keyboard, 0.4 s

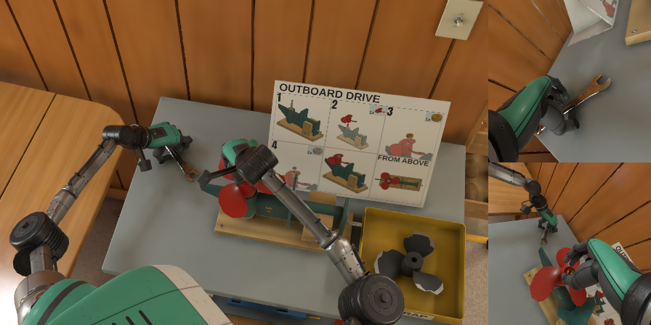R -27 1179 682, 0 100 -1, -31 1 95, 22, tips 15 28 124, 24 65 125, 6 65 125, -10 40 66, -22 39 60. L -196 1415 882, 13 99 7, -85 14 -50, 15, tips 18 -26 106, 17 -68 108, 7 -43 74, -10 -40 66, -22 -39 60. Base. Camera 1417, 0 86 52, 100 1 0

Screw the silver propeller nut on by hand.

R> d2 s2 x8 thumb -1 6 0 index 0 -4 0 middle 0 -5 0 ring 0 0 -1 little 0 0 -1
